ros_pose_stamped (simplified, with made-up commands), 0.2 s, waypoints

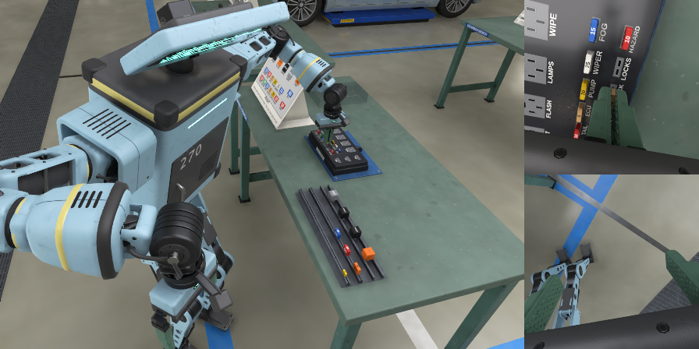R 372 -425 332, 0 0 -100, 0 -100 0, 110. L 284 591 73, 0 0 -100, -72 -69 0, 4. Base. Camera 633 -694 952, -34 69 -64, 88 47 4
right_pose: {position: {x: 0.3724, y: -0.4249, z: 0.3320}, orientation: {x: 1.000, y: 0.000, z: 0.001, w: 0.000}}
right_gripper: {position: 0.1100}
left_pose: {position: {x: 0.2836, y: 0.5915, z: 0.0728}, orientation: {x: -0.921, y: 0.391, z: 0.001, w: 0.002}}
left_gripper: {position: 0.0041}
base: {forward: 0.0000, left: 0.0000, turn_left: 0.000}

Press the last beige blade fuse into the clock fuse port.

left_pose: {position: {x: 0.2837, y: 0.5916, z: 0.0679}, orientation: {x: -0.922, y: 0.387, z: 0.001, w: 0.002}}
left_gripper: {position: 0.0001}
base: {forward: -0.0001, left: -0.0002, turn_left: 0.000}
